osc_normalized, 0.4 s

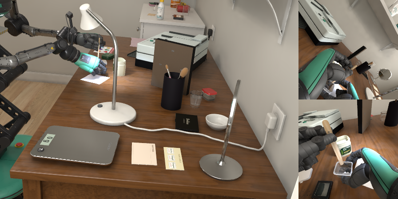R 509 46 19, 21 68 -70, 96 -28 2, 32, tips 15 21 124, 24 68 125, 7 69 125, -10 43 56, -22 42 51. L 505 63 138, 48 -88 -4, -88 -48 1, 0, tips 14 -42 125, 23 -54 125, 6 -53 125, -11 -43 56, -22 -42 51. Base. Camera 737 -1382 529, 1 91 -41, 100 3 9

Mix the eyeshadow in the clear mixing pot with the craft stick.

[0.000, 0.000, 0.000, 0.000, 0.000, 0.000, 0.64, 0.000, 0.000, 0.000, 0.000, 0.000, 0.000, 0.000, 0.000, 0.000, 0.000, 0.000, 0.000, 0.000, 0.000, 0.000, 0.000, 0.000, 0.000, 0.000, 0.000, 0.000, 1.00, 0.000, 0.000, 0.000, 0.000, 0.000, 0.000, 0.000, 0.000, 0.000, 0.000, 0.000, 0.000, 0.000, 0.000, 0.000, 0.000, 0.000, 0.000]
